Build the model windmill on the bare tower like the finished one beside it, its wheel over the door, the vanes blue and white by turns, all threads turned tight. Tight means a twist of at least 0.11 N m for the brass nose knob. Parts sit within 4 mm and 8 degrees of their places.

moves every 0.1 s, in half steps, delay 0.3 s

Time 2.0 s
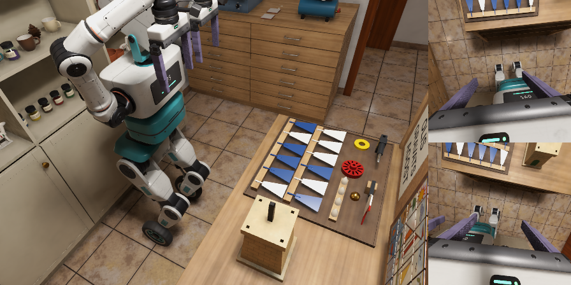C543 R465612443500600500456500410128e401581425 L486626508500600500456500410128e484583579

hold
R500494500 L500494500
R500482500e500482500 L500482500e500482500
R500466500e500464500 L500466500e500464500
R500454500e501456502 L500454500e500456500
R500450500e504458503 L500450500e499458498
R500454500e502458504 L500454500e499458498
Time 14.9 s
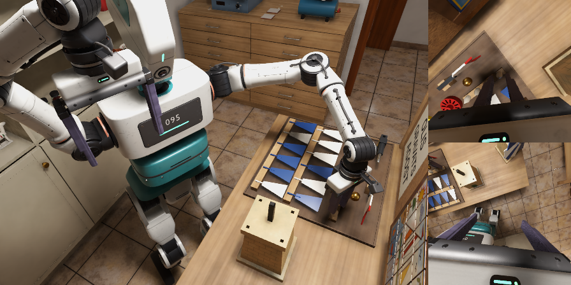C543 R451595353500600500417500444128e387563369 L585705383500600500413500450034e571618454

L502528499
L501532502
L501528502
L500524500
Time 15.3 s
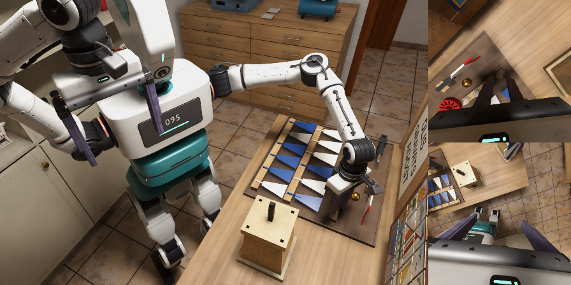C543 R451595353500600500417500444128e387563369 L585708383500600500413500450034e571619454

L500522500
L500512500
hold
hold
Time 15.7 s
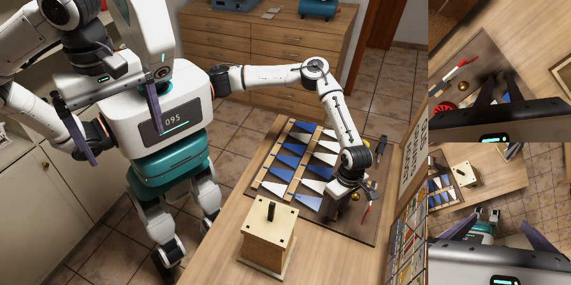C543 R451595353500600500417500444128e387563369 L586714383500600500413500450034e571622453

L500500500
L500500500500500500466
hold
hold
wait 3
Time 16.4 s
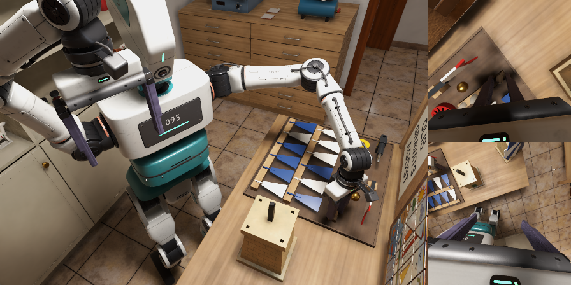C543 R451595353500600500417500444128e387563369 L586715383500600500413500450034e572623453

L500498500
L500484500
L499464498
L492450502e497472508
L480440506
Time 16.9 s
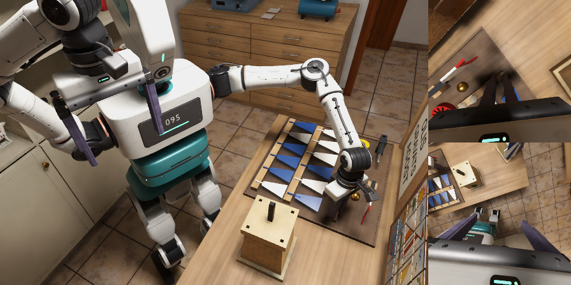C543 R451595353500600500417500444128e387563369 L586715383500600500413500450019e572623453

L456430511
L429422514
L410422512
L400426506503498501500e488458506
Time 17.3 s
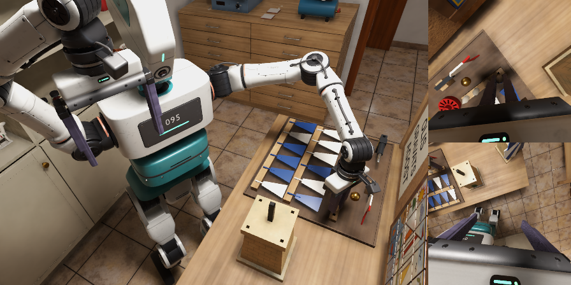C543 R451595353500600500417500444128e387563369 L583704383500600499414500450019e571617455

L396432499e484456490
L392434490e482458478
L393436480e477456464
L395438470501498502500e470454455
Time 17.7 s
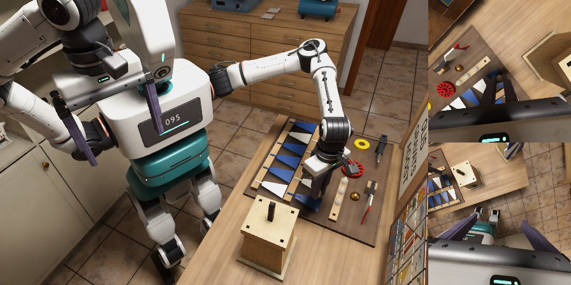C543 R451595353500600500417500444128e387563369 L565687386501600499414501449019e570609460

L397438460e463456445
L399440452e457458437
L405444441e449462427
L413450430499498503500e442470422
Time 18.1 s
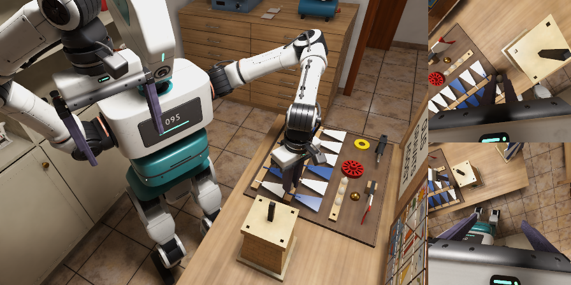C543 R451595353500600500417500444128e387563369 L542673382501600500414501448019e564599453

L423462420e439482419
L436478414498498501500e437494420
L459510424
L482540442
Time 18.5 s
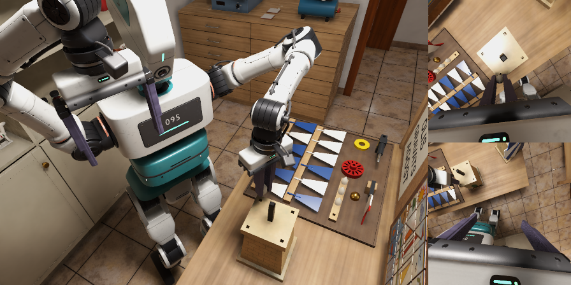C543 R451595353500600500417500444128e387563369 L520660369500600501415501448019e552590436

L497552468
L502548490
L502528499
L500510500
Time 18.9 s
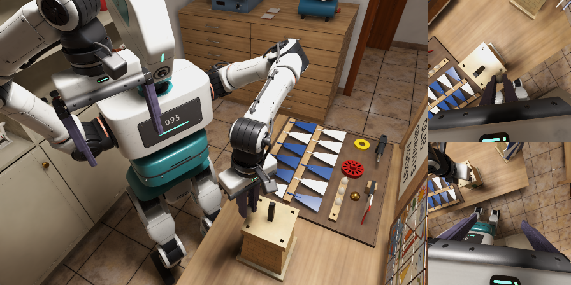C543 R451595353500600500417500444128e387563369 L510661353500600501415500447019e542592421

hold
hold
hold
L502502499499498498500
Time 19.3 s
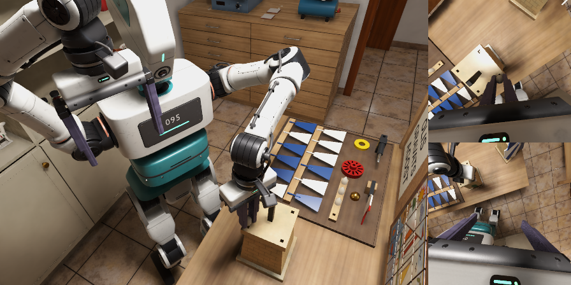C543 R451595353500600500417500444128e387563369 L510668352500600500415500447019e543595419

L502508499497498499500
L500510500
L500510500
L500512500
L500512500
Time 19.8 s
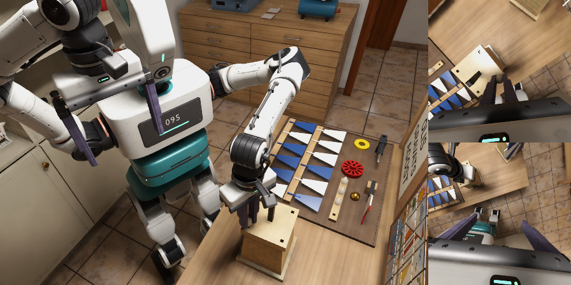C543 R451595353500600500417500444128e387563369 L511669351501600499416500446019e543595420

L500510500
L500510500
L500508500
hold
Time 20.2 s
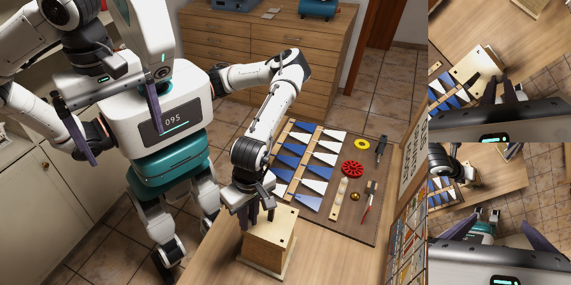C543 R451595353500600500417500444128e387563369 L511672351500600499416500446019e543597419

hold
L500500500499500498516
hold
L500500500
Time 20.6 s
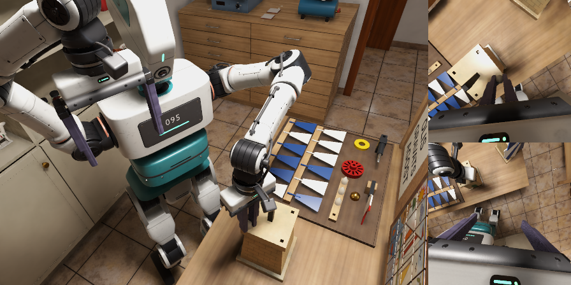C543 R451595353500600500417500444128e387563369 L511673351500600499416500446019e544597419

hold
hold
hold
hold
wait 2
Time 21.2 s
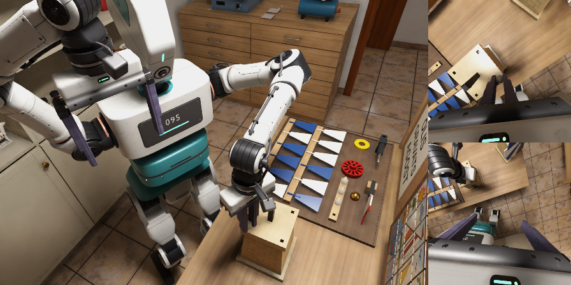C543 R451595353500600500417500444128e387563369 L511673351501600498416500446019e543597419

hold
hold
L500490500e495490503
L500474500
L500462500
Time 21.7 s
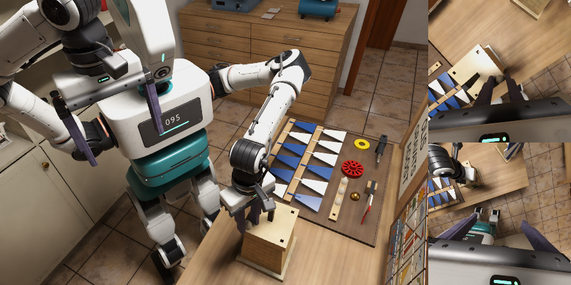C543 R451595353500600500417500444128e387563369 L511673351501600498416500446035e543597419

L500456500
L502454508
L504450521
L516460544e518476540
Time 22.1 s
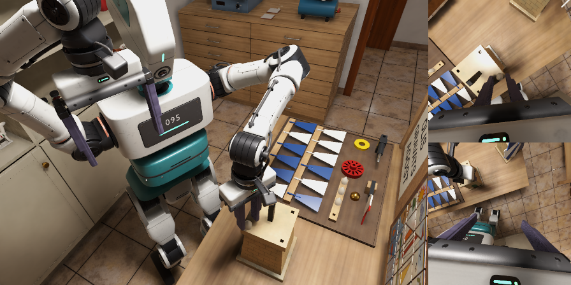C543 R451595353500600500417500444128e387563369 L511667351501600498416500446035e542595420

L530480572e540480565
L552506584501502502500e555496577
L572528580e561514581
L588544567503502501500e560528573
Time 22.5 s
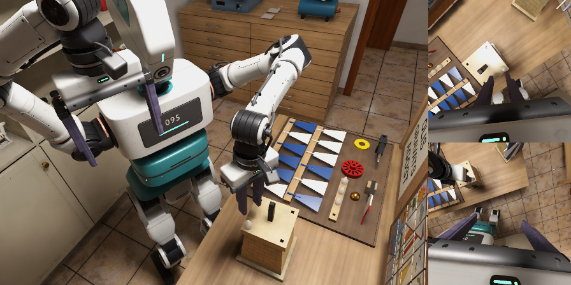C543 R451595353500600500417500444128e387563369 L513658359501600498416500446035e544590425

L594550553e552536563
L600552541502502499500e544542556
L604552532502502499500e536542549
L607552529e529540544
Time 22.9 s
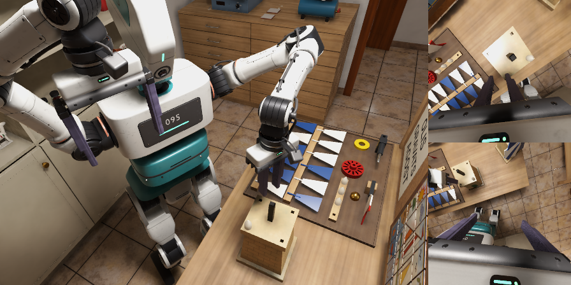C543 R451595353500600500417500444128e387563369 L530664375500600499415499447035e557592443

L608550526502502499500e524538539
L608550526e522538534
L606552527e517534529
L604554528e515534529
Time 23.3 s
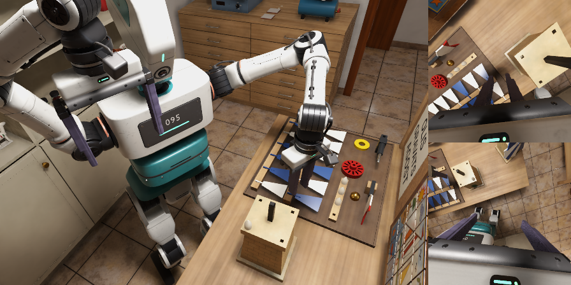C543 R451595353500600500417500444128e387563369 L553676382500600499414499448035e566602455

L603558531500502500500e514536522
L591564530e510532515
L577570528
L551564521
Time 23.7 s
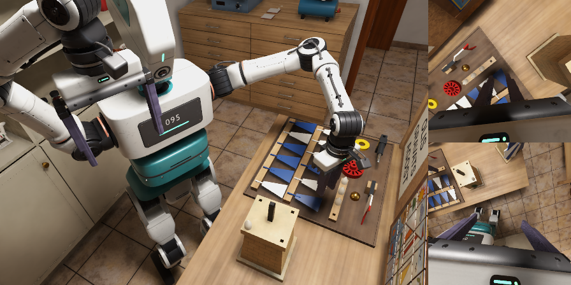C543 R451595353500600500417500444128e387563369 L577688388499600500414499449035e570610462

L525552510
L507532501
L502512499
L499502498
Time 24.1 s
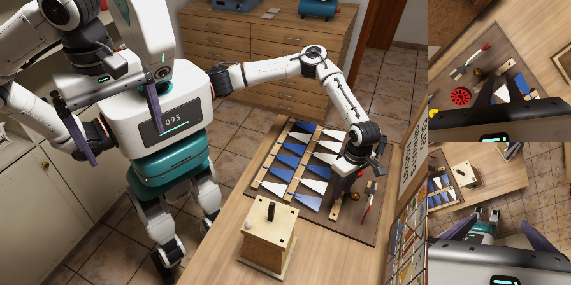C543 R451595353500600500417500444128e387563369 L591702394499600500413499450035e572617464

hold
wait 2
L500514500
L500528500
L500532500501500497500
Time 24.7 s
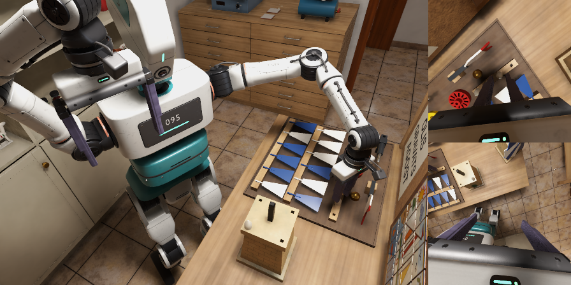C543 R451595353500600500417500444128e387563369 L592706394500600500413500450035e573619464

L500528500
L498526501500500500500
L500522500
L500512500
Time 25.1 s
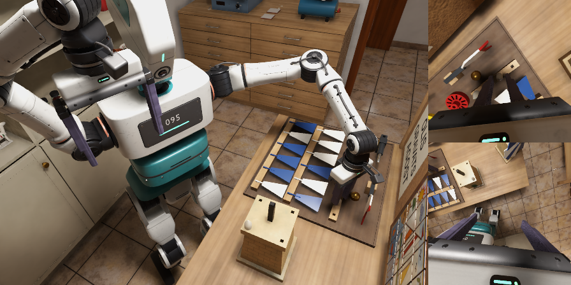C543 R451595353500600500417500444128e387563369 L592710394500600500413500450035e573621463

L500504500
hold
hold
L500500500500500500466
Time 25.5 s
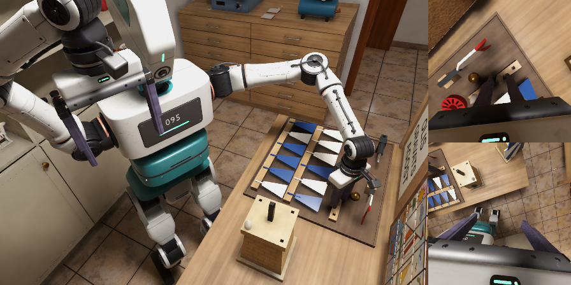C543 R451595353500600500417500444128e387563369 L592715394500600500413500450035e573623462

hold
hold
hold
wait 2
L500496500
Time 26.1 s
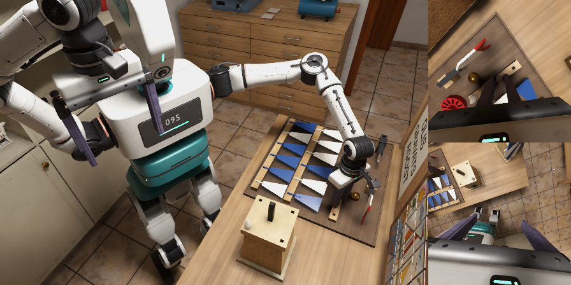C543 R451595353500600500417500444128e387563369 L592715394500600500413500450019e573623462

L500482500
L499466498
L495450496
L491438487
L474428466
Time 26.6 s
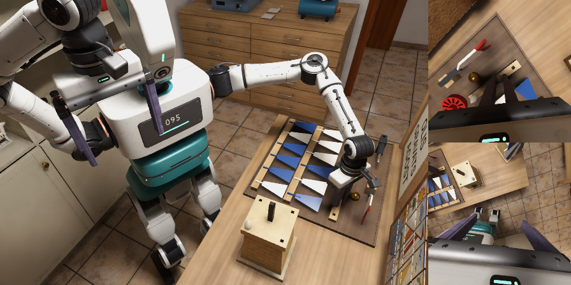C543 R451595353500600500417500444128e387563369 L592713394500600500413500450019e573623463

L454420445
L440424430500498500500e483460444
L431432423e477460433
L426438421500498500500e473466429
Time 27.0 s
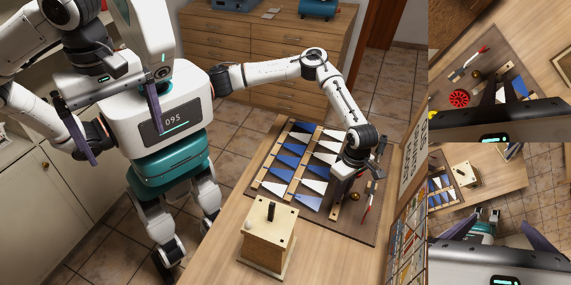C543 R451595353500600500417500444128e387563369 L589700390500600500413500450019e572618462

L422440421e468470429
L419442425500498500500e464472429
L417442425e457472430
L415442429e451472431
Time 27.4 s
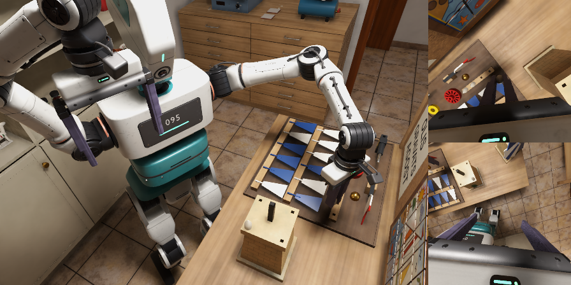C543 R451595353500600500417500444128e387563369 L574684373501600500414501449019e567610448

L413442430500498500500e443474432
L412446433e439478432
L412456437498498501500e439484437
L423478450e449494448
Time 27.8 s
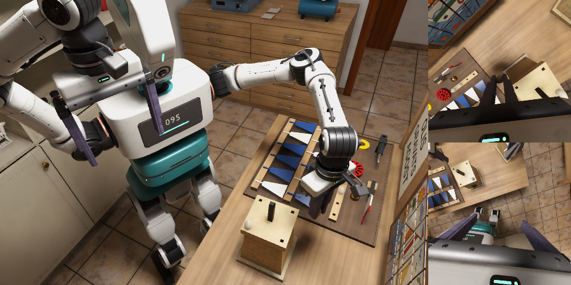C543 R451595353500600500417500444128e387563369 L555671357501600501415501448019e558603432

L441504463e462502461
L464526478
L487538491
L497528499
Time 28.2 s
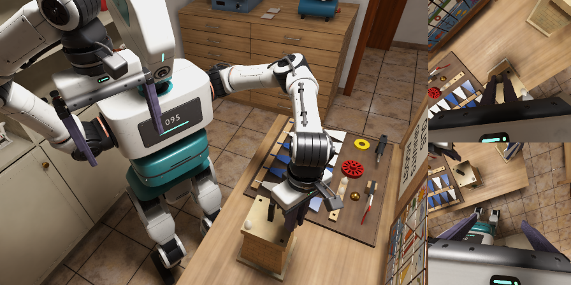C543 R451595353500600500417500444128e387563369 L536662343501600500416501446019e544600418

hold
hold
hold
hold
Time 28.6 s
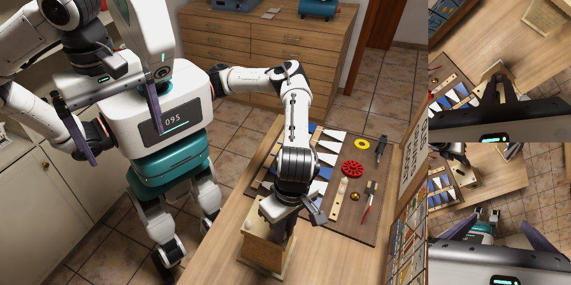C543 R451595353500600500417500444128e387563369 L531668341500600500416500446019e543602415

L502504499
L500510500
L500512500
L501512502499498498500
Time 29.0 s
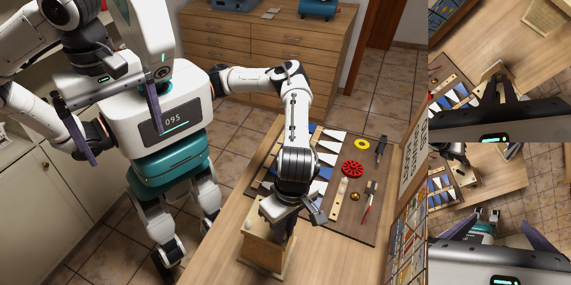C543 R451595353500600500417500444128e387563369 L531668341500600500416500447019e543602415

L501512502
L500510500500500500500
L500510500
L500512500
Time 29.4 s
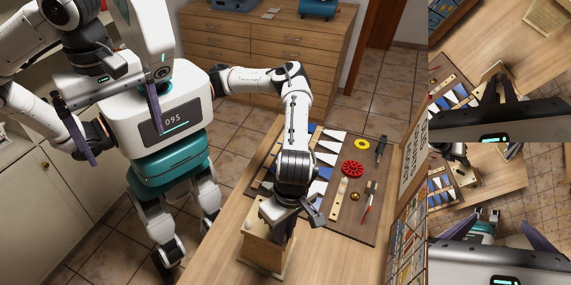C543 R451595353500600500417500444128e387563369 L531670341501600499416501446019e543603415

L500510500
L500506500
hold
hold
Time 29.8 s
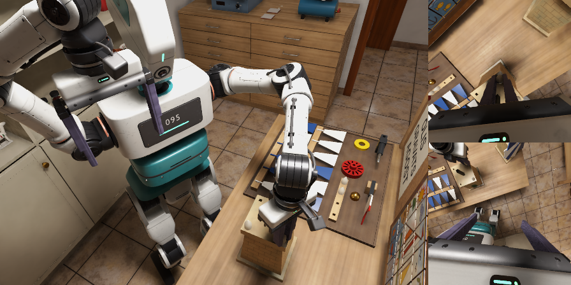C543 R451595353500600500417500444128e387563369 L531673341501600500416501446019e544604415

hold
L500500500500500500516
hold
hold
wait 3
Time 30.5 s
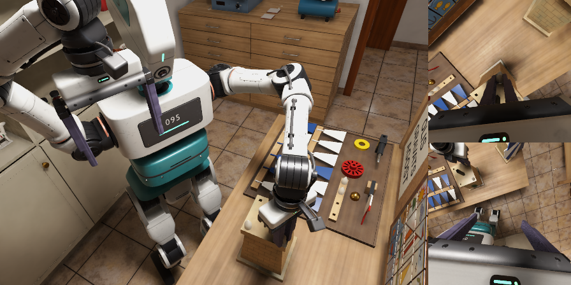C543 R451595353500600500417500444128e387563369 L531673341501600500416501446019e544605415

L500490500
L500474500
L500462500
L500458500
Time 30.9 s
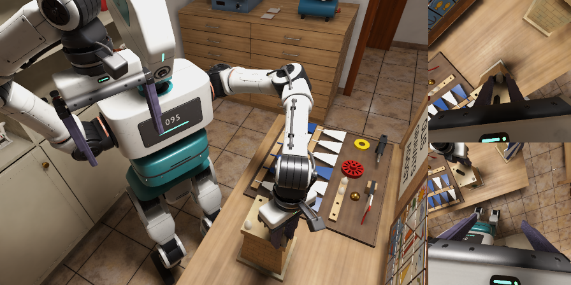C543 R451595353500600500417500444128e387563369 L531673341501600500416501446035e544605415

L502456504e488478504
L509454509
L527464522
L548486541
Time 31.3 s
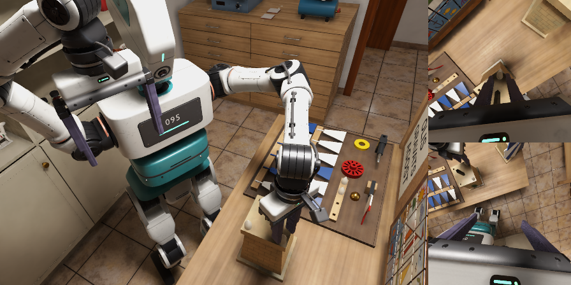C543 R451595353500600500417500444128e387563369 L531665341501600500416500446035e543602415

L565512557501502502500
L577530568e562506569
L583542575500502500500e560510575
L583544575e555516577
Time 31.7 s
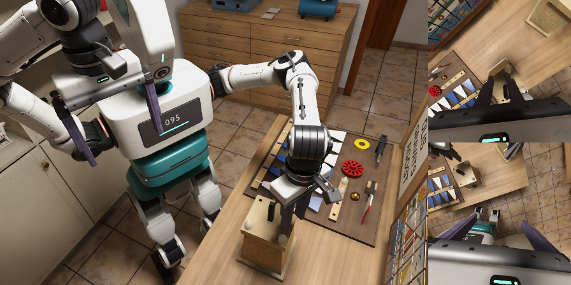C543 R451595353500600500417500444128e387563369 L539659347501600499416500446035e546599420

L581546575
L579546576502502499500
L579546576
L579546576e529526570
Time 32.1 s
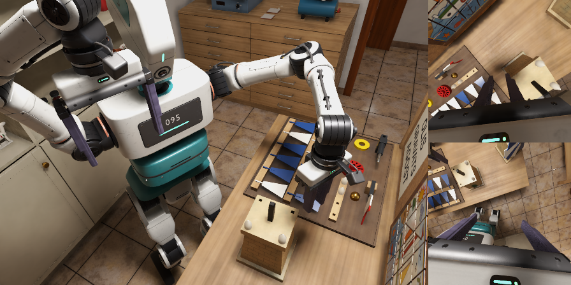C543 R451595353500600500417500444128e387563369 L557668364501600499415500447035e559601437

L577546577501502502500e524526569
L577546577e519528569
L577550577
L572556576502502499500
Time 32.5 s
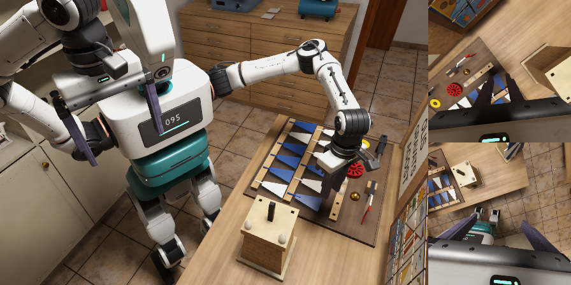C543 R451595353500600500417500444128e387563369 L575679381500600499414500448035e568608454

L563564567
L550572555
L535568538
L516556519e503516505
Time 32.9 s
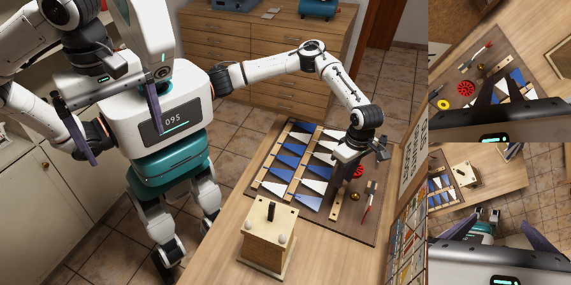C543 R451595353500600500417500444128e387563369 L592691398500600500414500450035e572615469

L505536504e501504497
hold
L500502500
L500500500
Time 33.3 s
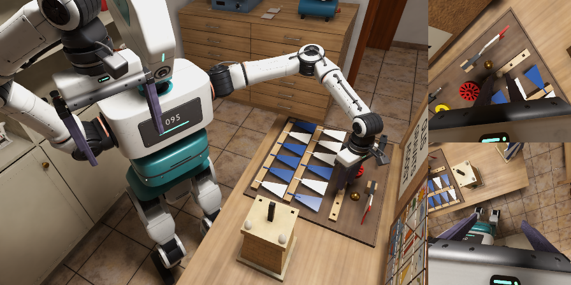C543 R451595353500600500417500444128e387563369 L598705405500600500413500450035e573621474

hold
L500508500
L500522500
L500530500
L500530500
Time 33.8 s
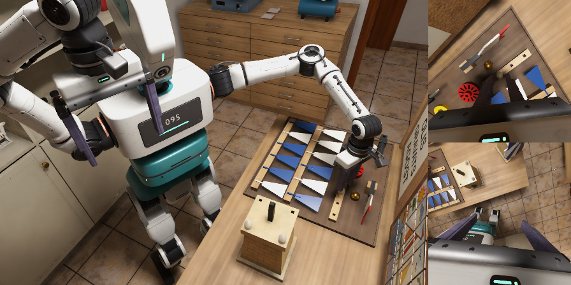C543 R451595353500600500417500444128e387563369 L598706404500600500414500450035e573621473

L500528500
L500524500
L500516500
hold
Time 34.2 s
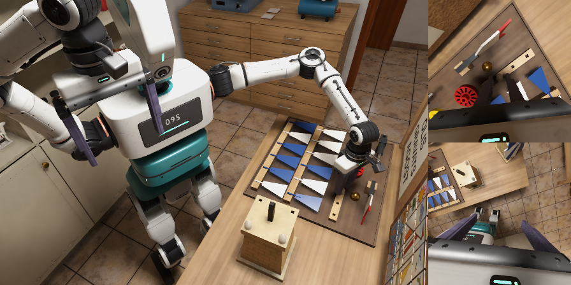C543 R451595353500600500417500444128e387563369 L598712405500600500414500450035e573623472

L500502500
hold
hold
L500500500500500500466
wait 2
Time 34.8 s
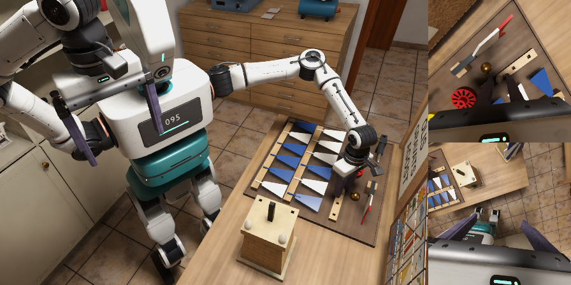C543 R451595353500600500417500444128e387563369 L598715405500600500414500450035e574625472

hold
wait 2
L500492500
L500476500
L499460498
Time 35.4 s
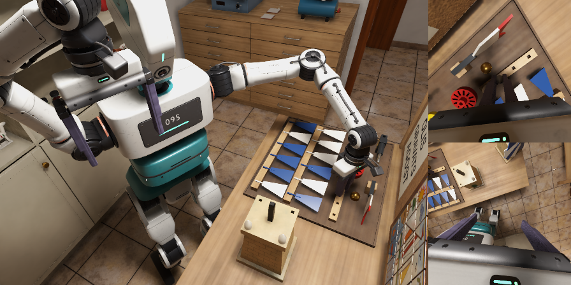C543 R451595353500600500417500444128e387563369 L598715404500600500414500450019e574625472

L495450498
L479442490e496474505
L456434480
L432432472
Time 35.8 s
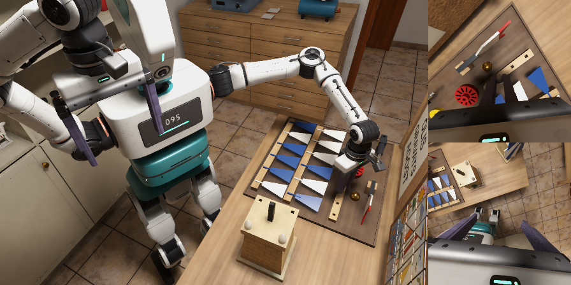C543 R451595353500600500417500444128e387563369 L598709404500600500414500450019e573623473

L416440467501498502500
L407446462e494468474
L403450460e492464466
L403450460500498500500e490466463
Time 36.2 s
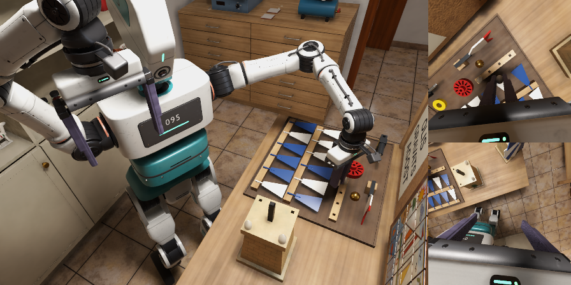C543 R451595353500600500417500444128e387563369 L586694400501600500414500450019e572618473

L403450460e487466457
L404450461e485464454
L405446459499498503500e481462449
L406446460e475460446
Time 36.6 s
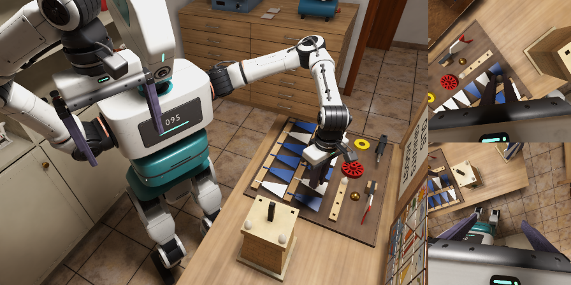C543 R451595353500600500417500444128e387563369 L565683391501600500414501448019e571610467

L406446460
L410446460500498500500
L413450461
L422466466e463470449
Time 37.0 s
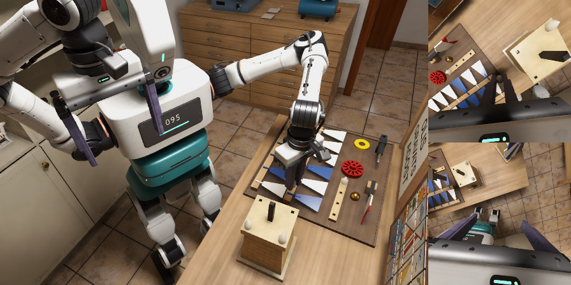C543 R451595353500600500417500444128e387563369 L543671382501600500415500447019e566602455

L438492471e470480459
L460516480
L482532491
L496530497
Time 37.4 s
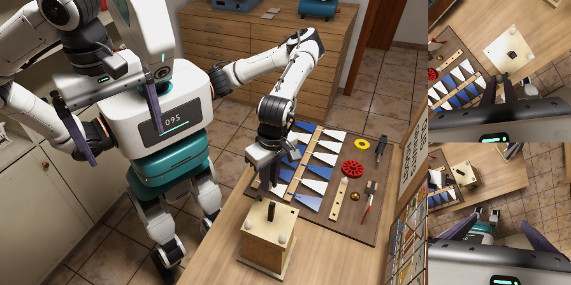C543 R451595353500600500417500444128e387563369 L525662374501600500416501447019e558594443

L500516500
hold
hold
hold
